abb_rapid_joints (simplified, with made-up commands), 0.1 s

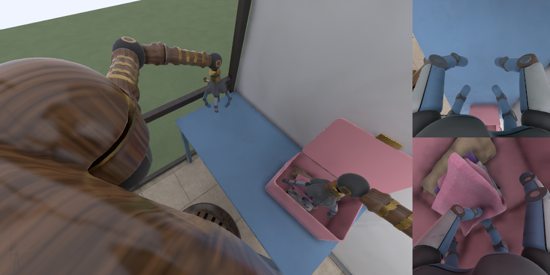R joints 67 78 -122 123 -122 71 72, 502 -300 884, 5 -1 -100, -99 14 -5, 6, tips 0 -11 176, 115 0 177, -3 15 177, -123 0 175. L joints 55 86 -111 82 101 -68 -128, 713 385 960, -7 -19 -98, 87 46 -15, 90, tips 0 55 179, 55 0 179, 0 -55 179, -54 0 179. Torso joints 460. Base. Head 35 58. Camera 94 40 1686, 43 30 -85, 57 -82 0
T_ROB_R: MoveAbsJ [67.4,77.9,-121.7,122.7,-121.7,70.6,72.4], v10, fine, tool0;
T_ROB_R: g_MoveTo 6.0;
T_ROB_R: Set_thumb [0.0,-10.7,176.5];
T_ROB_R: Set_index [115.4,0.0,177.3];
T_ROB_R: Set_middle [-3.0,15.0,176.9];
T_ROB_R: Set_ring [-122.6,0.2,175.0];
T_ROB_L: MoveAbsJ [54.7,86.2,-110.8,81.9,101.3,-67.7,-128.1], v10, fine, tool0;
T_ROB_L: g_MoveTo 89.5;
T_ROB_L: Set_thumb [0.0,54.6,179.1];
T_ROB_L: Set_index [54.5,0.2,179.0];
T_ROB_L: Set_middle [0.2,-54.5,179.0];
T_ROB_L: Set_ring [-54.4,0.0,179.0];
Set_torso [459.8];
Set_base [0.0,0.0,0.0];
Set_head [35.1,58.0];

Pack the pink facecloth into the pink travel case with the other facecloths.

T_ROB_R: MoveAbsJ [67.2,77.9,-121.5,122.2,-120.5,70.5,71.6], v20, fine, tool0;
T_ROB_R: g_MoveTo 0.0;
T_ROB_R: Set_thumb [0.0,-2.1,171.7];
T_ROB_R: Set_index [115.1,0.0,177.5];
T_ROB_R: Set_middle [0.1,0.3,168.0];
T_ROB_R: Set_ring [-128.7,0.2,170.7];
T_ROB_L: MoveAbsJ [54.7,86.2,-110.8,82.0,101.3,-67.7,-128.1], v10, fine, tool0;
T_ROB_L: g_MoveTo 89.6;
T_ROB_L: Set_thumb [0.0,54.3,179.1];
T_ROB_L: Set_index [54.7,0.2,178.9];
T_ROB_L: Set_middle [0.2,-54.7,178.9];
T_ROB_L: Set_ring [-54.5,0.0,178.9];
Set_head [35.0,58.0];
